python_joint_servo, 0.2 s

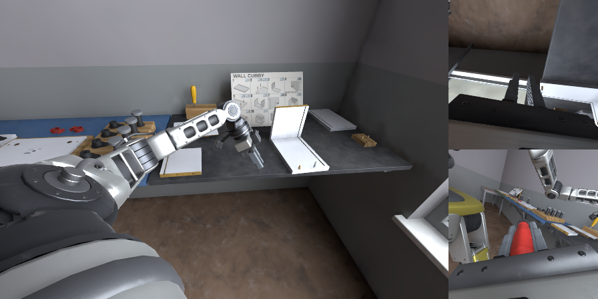R joints 18 41 -69 112 139 -47 38, 181 41 892, -35 93 9, 80 25 54, 27. L joints 42 52 -32 79 87 -80 -45, 527 316 901, 25 -49 -83, 83 55 -8, 17. Torso joints 409. Base. Head 45 35. Camera 102 62 1299, 58 58 -58, 71 -71 0
right.servo_j([0.317, 0.722, -1.212, 1.954, 2.418, -0.824, 0.662])
right.gripper.move(0.027)
left.servo_j([0.741, 0.913, -0.554, 1.386, 1.513, -1.393, -0.785])
left.gripper.move(0.017)
torso.move(0.409)
base.move(0.000, 0.000, 0.000)
head.move(0.787, 0.617)

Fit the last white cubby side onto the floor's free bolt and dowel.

right.gripper.move(0.017)
head.move(0.794, 0.616)
